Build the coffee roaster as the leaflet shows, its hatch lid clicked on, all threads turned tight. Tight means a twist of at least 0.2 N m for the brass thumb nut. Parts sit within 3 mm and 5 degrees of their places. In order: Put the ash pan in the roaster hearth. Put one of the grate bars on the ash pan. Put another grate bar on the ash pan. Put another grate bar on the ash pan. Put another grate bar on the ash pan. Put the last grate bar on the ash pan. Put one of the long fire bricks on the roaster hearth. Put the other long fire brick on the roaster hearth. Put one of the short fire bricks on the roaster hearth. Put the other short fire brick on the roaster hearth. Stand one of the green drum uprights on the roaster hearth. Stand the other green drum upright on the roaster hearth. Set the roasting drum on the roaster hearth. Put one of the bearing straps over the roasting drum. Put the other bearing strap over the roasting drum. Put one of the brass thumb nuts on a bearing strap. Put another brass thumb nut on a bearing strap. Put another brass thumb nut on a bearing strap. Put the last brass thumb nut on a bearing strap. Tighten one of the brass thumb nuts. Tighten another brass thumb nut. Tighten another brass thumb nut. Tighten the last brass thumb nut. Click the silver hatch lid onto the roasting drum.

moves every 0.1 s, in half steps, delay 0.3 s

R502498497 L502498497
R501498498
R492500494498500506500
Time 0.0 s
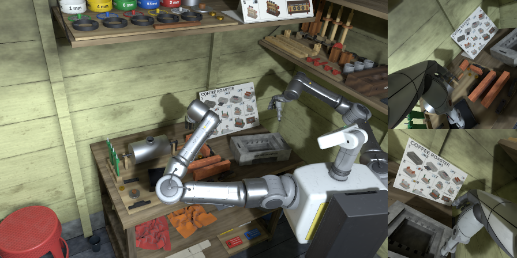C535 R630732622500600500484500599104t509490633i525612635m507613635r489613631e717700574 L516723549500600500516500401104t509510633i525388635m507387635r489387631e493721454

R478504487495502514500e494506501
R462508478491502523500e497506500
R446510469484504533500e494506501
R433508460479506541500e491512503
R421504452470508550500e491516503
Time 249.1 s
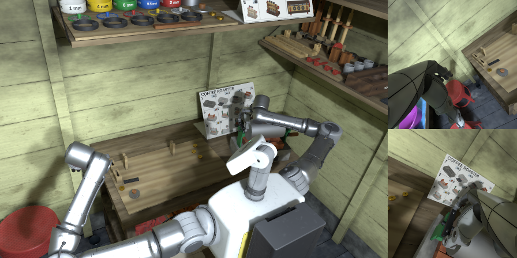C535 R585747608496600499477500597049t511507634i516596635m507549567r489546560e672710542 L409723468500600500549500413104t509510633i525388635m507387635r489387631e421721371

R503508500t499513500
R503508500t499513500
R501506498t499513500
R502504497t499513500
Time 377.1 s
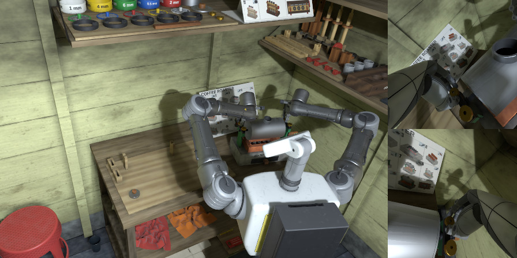C535 R652747632499600500535501594018t516532634i526567635m506565635r489545561e703690539 L583747615498600500483499401018t516468634i526434635m507432635r489455561e511681533

R502496497t501515496 Lt500487496
Rt501515496 Lt500487496
Rt501515496 Lt500487496
Rt501514496i499493498 L497496498t500489497i499505498
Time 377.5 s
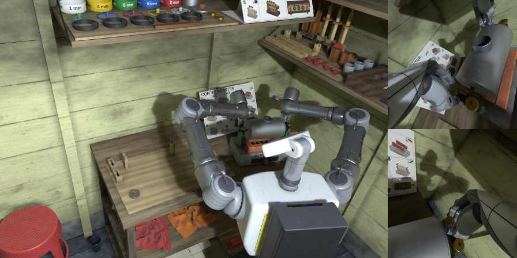C535 R652747632500600500554500584018t516532634i526567635m506566635r489546560e699690542 L583747615500600501463500407018t516468634i526434635m507432635r489453561e506683532

R497496498501496498500t500506498i500497499m500498499 L498496496498498499500t500495499i499502499m500503499
R498498499500492500500t500499500i500501500m500501500 L498498496498494499500t500501500i500499500m500499500
R500498497500464500500e520502489 L500498497500464500500e525490506
R500498497500426500500m500501500 L500498497499426502500i500499500m500499500
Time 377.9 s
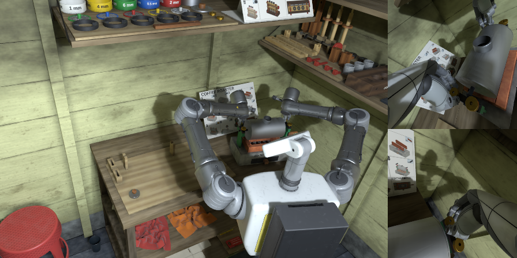C535 R652747632500600500553500585018t515532634i526567635m506566635r489546560e699690542 L583747615500600500464500407019t516468634i526434635m507432635r489453561e506683532

R502498497500404500500t500500499i500501500m500501500 L501498496499404502500t500500499i500499500m500499500
R502498497499398502500t500499500i500502500m500502500e543510474 L501498498502398501500t500502500i500498500m500498500e592488518
R500498497499400502500t500497500i500504500m500504500 L498500499502400501500t500503500i500498500m500497500
R497496498500404503500t499497500m500504500 L497498498500404503500m500498500
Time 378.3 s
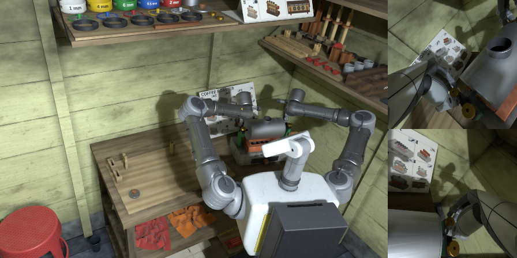C535 R652747632501600499510500600022t515530635i526569635m506567635r489546560e707691537 L583746615501600499510499400022t515469634i526431635m507430636r489453561e515680534

R497498498500406503500t500498500r500499503 L497500498499406502500t500501500i500497500m500498500r500501503e613518516
R498498499500408503500t500501500m500502500r500499506 L498500496499406502500r500501505
R497498498500422503500t500501500 L499498494500420503500i499498500r500501506
R495496497500456503500t500501500r500499506 L499498494500456503500t500499500r500502505
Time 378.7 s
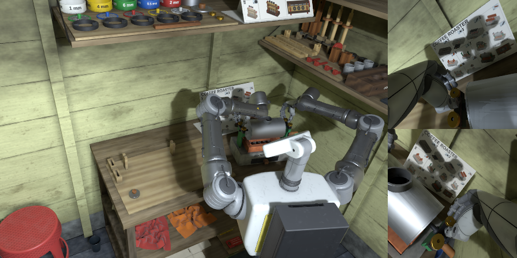C535 R652747632501600499441501581029t515527634i526573636m506572635r489546561e711693535 L583747615501600500574499432027t515472634i526429635m507428636r489454561e536680536

R493496495r500499505 Lr500502504
R495496494500498500500r500499504 Lr500501503
Lr500500503
Rr500499501 L500500497r500500502
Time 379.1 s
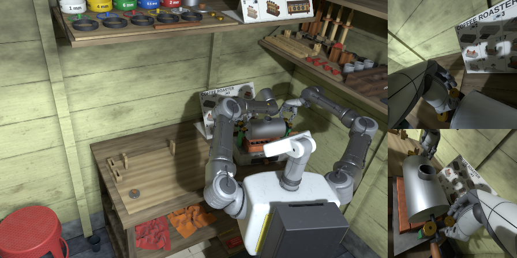C535 R653747632500600500416500555029t515528634i526573636m506572635r489545568e707698539 L583747615500600500593500463029t515472634i526427635m507427636r489456567e547683537

Rt501504500i500497500m501498500 Lt500499500i500502500m500503499r500500502
Rt501506500i500495500m501496500 Lt501497500i500504500m500506499
Ri500495500 Li500504500m500505500
Rt500500499i500494500m500496501 Lt500497500i500505500m500504500
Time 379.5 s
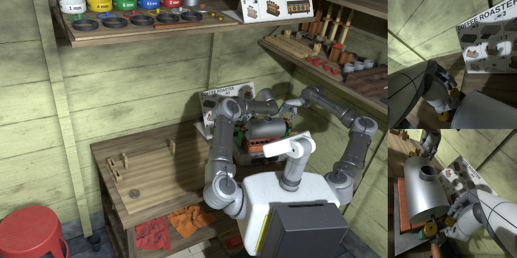C535 R652747632500600500416500555028t515529634i526572636m506572635r489543571e707698539 L583747615500600500593500463028t515472634i525428635m507427635r489456571e548684537

Rt500499500i500499500m500496501 Lt500502500i500505500m500499500
Rm500495500 Li500505500
Rm500494499 Lt500497500i500500499m500502500
Rt501505499i499496499m499498499 Lt501491499i499502499m500505499r500500498
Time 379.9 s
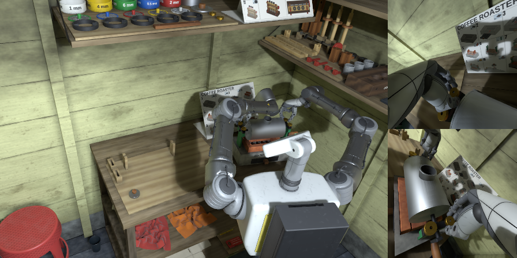C535 R652747632500600500416500555022t515530634i526568636m507567636r489543571e707698539 L583747615500600500593500463022t515470634i526433636m507432635r489456572e548684537

Rt501510497i499494498m499497498r500501498 Li499502499r500500497
Rt501513496i499493498m499495497r500500497 Lt500494499r500500497
R498496496501514498500t501511497r500500497 L498498496500514500500t500493498i499505498m499504498r500500497
R498496496500552497500t501510498m500495498r500500497e514474483 L497498498500552500500t500492498m499505498r500500497e451482497
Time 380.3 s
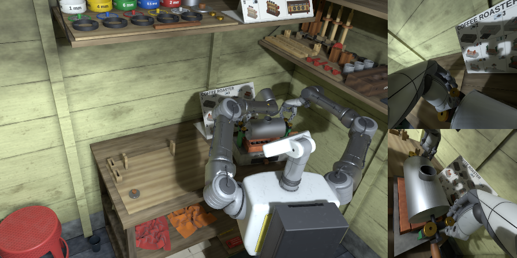C535 R652747632500600500416500555020t515530634i526567635m507566636r489543571e707698539 L583747615500600500593500463020t515469634i525433635m507432635r489456570e548684537

R498496496500582500500t500510498r500500497 L495496497500582500500t500491498r500500497
R496496495502592501500t501511498r500500497 L495496494498594499500t500490497i500504499r500500497
R496496495501594498500t501513497i499492498m500494498r500501497 L496498495498596499500t500488497i500505499m500505498r500499497e402494490
R497498498501598498500t501514496r500501497 L500498497500598497500t500487496i499506498r500499497
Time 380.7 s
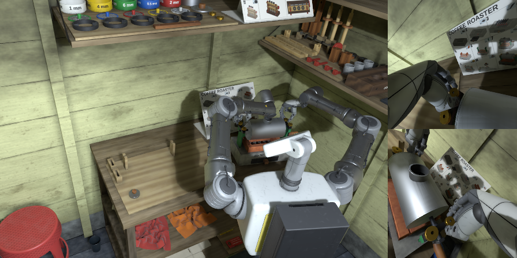C535 R652747632500600499439501580019t515531634i526567635m507565635r489544567e710693535 L583747615499600500575501434020t515469634i525434635m506433635r489456566e537680536

R497498498503602500500t501514496r500501497 L500498497500602497500t500488497i499507498m500506498r500499497e407514486
R497496498503604500500t501514496r500501497 L498498496500606497500t500488497m500507497
R497496498501600498500t501515496e426492543 L497496498501602498500t500489497r500499498
R497496498501566498500t501515496r500501498 L497496498502566497500t500488496
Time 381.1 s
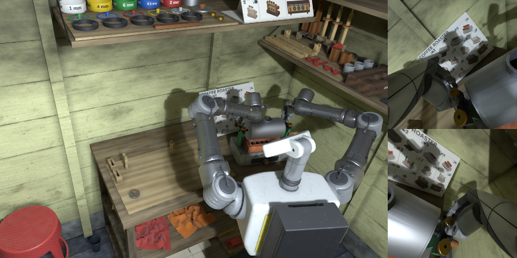C535 R652747632500600499498501600018t515531634i526566636m507565635r489544563e709689535 L583747615499600499521499402019t516468634i526434635m506433635r489455563e521678534

R497496498500526497500t501515496r500501499 Lt499488497r500499499
Rt501515496 Lt499488497i499505499m500506498
Rt500512497m500495498r500501500 Lt499488497
R500496497t500510497i498494498m500496498 Lt499488497
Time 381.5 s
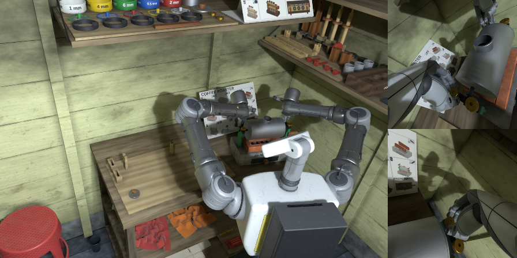C535 R652747632500600500554500584018t515531634i526566636m507565635r489546560e699687541 L583747615499600500463500407019t515469634i526434635m507433635r489454561e507682532

Rt500510497 Lt499488496i499506498
Rt500510497 L497496498t499488497
Rt500511497 L496496495500502500500t499488497
Rt500511497m500497499 Lt499488496
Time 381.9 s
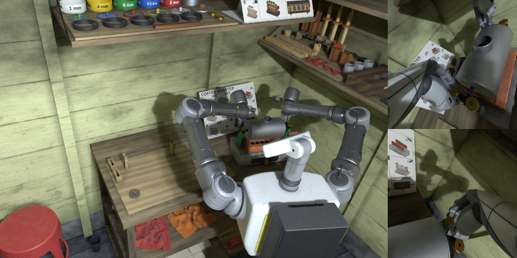C535 R652747632500600500554500584019t515531634i526566635m507565635r489547560e698687542 L583747615500600500463500407019t515468634i526434635m507433635r489454560e507683532

Rt500512497 Lt499488496
Rt500512497 Lt499488496
Rt500511497 Lt499488497
R500496497500498500500t500506498i500497499m500498499 L498496496500498500500t499493498i499503499m500504498
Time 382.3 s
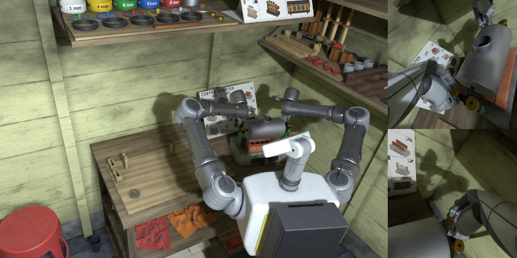C535 R652747632500600500554500584019t515530634i525566635m507565635r489547560e698687542 L583747615500600500463500407019t515468634i526434635m507433635r489454560e506683532

R500496497500496500500t500501500i500499500m500499500 L498496496500494500500t500499500i500501500m500501500
R497496498500476500500t500499500i500501500m500501500 L498496496500474500500t500501500i500499500m500499500e519490504
R497496498500436500500 L498498496500436500500
R501498496500408500500i500502500m500502500 L500498497500408500500t500501500i500499500m500499500
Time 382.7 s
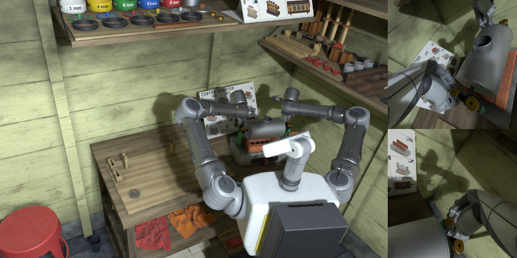C535 R652747632500600500553500585020t515529634i526566635m507565635r489547560e698687541 L583747615500600500465500407020t515469634i526433635m507432635r489454560e507683532

R503498495500400503500t500499500m500502500e548512473 L502498497500400500500t500501500i500499500e587488519
R500500497500400503500t499496500i500504500m500504500 L500498497499400502500t500502500i500498500m500498500
R497498498502404501500t500497500 L497498498500402503500m500498499
R497496498502406501500t500499500 L497500498500406503500e611516516
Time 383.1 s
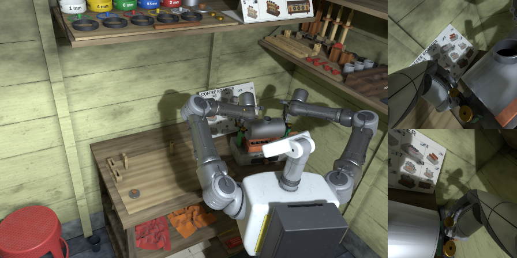C535 R652747632501600499496501600023t515529634i526569636m507567635r489547560e708689536 L583746615501600500523500403023t515470634i526432635m507430636r489454560e518679534

R496494499499408502500t500502500i500502500m500504500r500498504e483548525 L498500496499408502500t500499500
R497498498499414502500r500499505 L501498496499414502500t500499500i500497500m500499500r500502504
R498500496500444503500r500499506 L501498496500446503500r500502505
Rt500501500r500499506 L499500494500480503500
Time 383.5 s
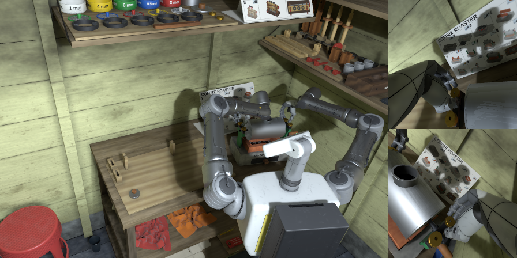C535 R652746632501600500432501573029t515526634i526572636m507570635r489546561e710694536 L583746615501600500581499442026t515472634i526430635m507428635r489454560e539680537

Rr500499505 Lt500500501r500500504
Rr500498504 L495496494t500501500r500500504
hold
hold
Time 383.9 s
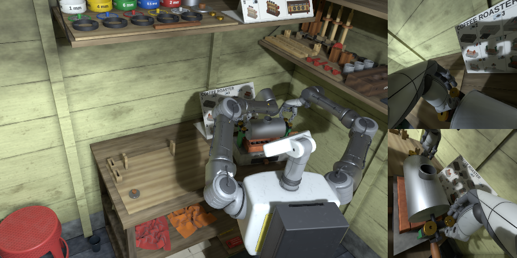C535 R652747632500600501416500555029t515528634i526573636m507573635r489544569e708698539 L583747615500600500593500463027t515471634i526427635m507428635r489456566e548683537

Rr500500501 L500500500
L498500499r500501501
Lr500501502
L498498496
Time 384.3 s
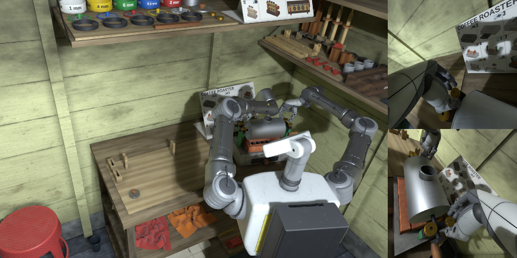C535 R652747632500600500416500555029t515528634i526573636m507573635r489543571e707698539 L583747615500600500593501463028t515472634i526427635m507428635r489456569e548683537

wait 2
Rt501504500i500495500m500496500 Lt500498500i499504500m500503500r500500501
Rt501505500i500494500m500495500 Lt501496500i499505500m500504500
Rt501505500i500494500m500495500 Li500505500m500504500
Rt500499500i500494500m500495500 Lt501496500i500505500m500504500
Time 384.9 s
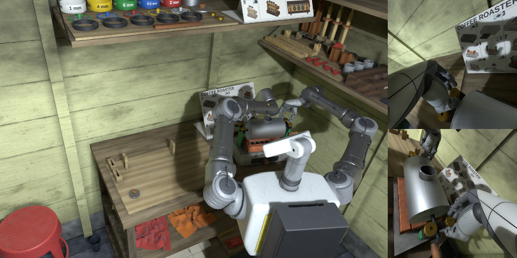C535 R652747632500600500416500555027t515529634i526572636m507572635r489543571e708698539 L583747615500600500593501463028t515472634i526428635m507428635r489457571e548684537

Rt500499500i500499500m500495500 L497498498t500502500i500505500m500505500
Rm500497500 Lt500499500i500501500m500501500
R498498496t501509498i499496498m499499499r500500499 Lt501493498i499502499m500501499r500500499
Rt502514497i499493498m499497498r500500497 Lt501485496i499503498m500502498r500500497
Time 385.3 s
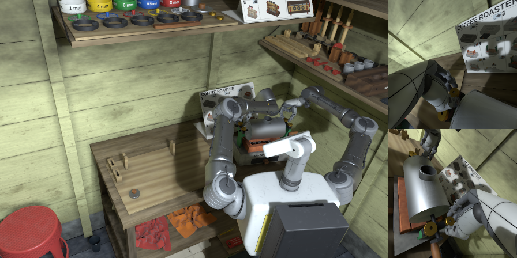C535 R652747632500600500416500555021t515529635i526567636m507567636r489543571e707698539 L583747615500600500593500463021t515470634i526433636m507433635r489457571e548684537

Rt501513497 Lt502484496i499506498m500505498
Rt501511497i499493498r500500497 Lt501486497r500500497
R498498496498520499500t501510497m500496498r500500497 L497498498500520500500t501487497i499507498m499506498r500500497
R500498497498558499500t501510497r500500497 L497498498500560500500t501487497r500500497e439478496
R498498496501586498500t501511497i498492498r500500497 L495498497500586497500t501487497r500500497
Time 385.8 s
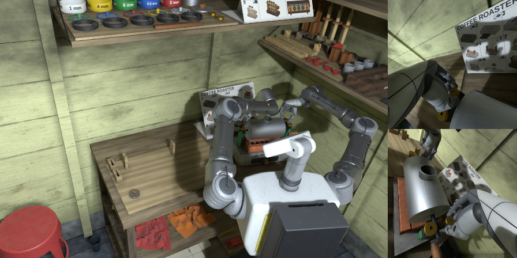C535 R652747632500600500416500555019t515532634i526567636m506566635r489543569e708698539 L583747615500600500593501463019t516468634i526433635m507432635r489457569e548684537

R496496495503594500500t501513497r500501497 L495498494500596497500t501487496r500499497
R495498497502594501500t501514496i498491497m500495498r500501497 L497498498501598498500t501486496r500499497e402494487
R497498498500598500500t501515496r500501497 L500498497500602500500t501487496r500499497
R498498499501602498500t501515496r500501497 L500498497498606499500t501487496
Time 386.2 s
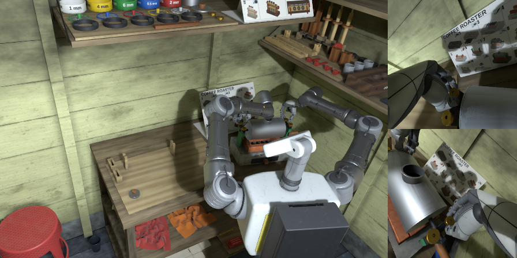C535 R652747632501600499450501586019t516532634i526567636m507566635r489543565e711692534 L583747615500600500566500425019t515468634i526434635m506433635r489457565e530679536

R496498499501604498500t501515496e438492540 L497498498500606497500t500487497r500499498e419526487
R494496498501594498500t501515496r500501499 L495498497501596496500t500487497
R497496498501556498500t501515496r500502499 L497496498502558497500t500487497r500499499
R500496497501520498500t501515496 L498496499501520498500t500487496r500498499
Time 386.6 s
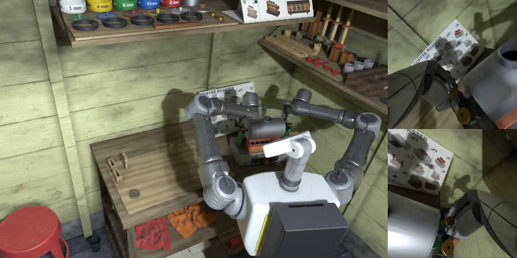C535 R652747632500600499521501598018t515532634i526567636m507566635r489545561e704690539 L583747615498600499496499400019t516468634i525434635m506433635r489456562e511680533

Rt500513497i499492498m500496499 Lt500486496
Rt500511497i499493498m500497499 Lt500487496
Rt500511497 Lt500487496
Rt500511497 Lt500487496
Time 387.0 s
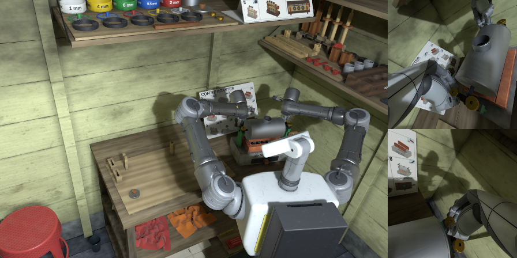C535 R652747632500600500554500584018t515532634i526567636m507566635r489547560e699690542 L583747615499600500461500408019t515468634i525434635m506433635r489454560e507682532

Rt500511497 L495496497t500487496
Rt500511497 Lt500487496
Rt500511497 Lt500487496
Rt500511497 Lt500487496
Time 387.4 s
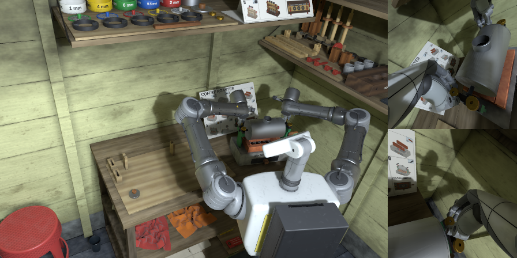C535 R652747632500600500553500585019t515531634i526567636m507566635r489547560e699690542 L583747615499600500461500408019t515468634i525434635m506433635r489453560e507682532

Rt500512497m500498499 Lt499487496
Rt500511497i499494498 Lt499487497i499506498
R498498499500498500500t500505499i500497499m500499500 L498496496500498500500t500494499i500503499m500503499
R497498498500494500500t500499500i500501500m500499500 L498496496500494500500t500501500i500499500m500499500
R498498496500466500500m500501500 L498496496500468500500
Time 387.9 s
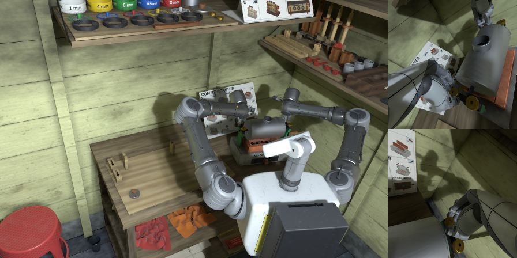C535 R652747632500600500553500585019t515531634i526566636m507566635r489547560e699690542 L583747615500600500461500408019t516468634i526434635m506433635r489453560e507682532

R500498497500430500500t500499500e543506477 L498498496500428500500m500499500e545484509
R502498497500408500500i500501500m500502500 L500498497500404500500t500501500i500499500
R501498496500400500500t500499500i500502500m500502500 L501498498502398501500t500502500i500499500m500499500e589488519
R500498497500400503500t499496500i500504500m500504500 L500498497502398501500t500503500i499498500m500497500
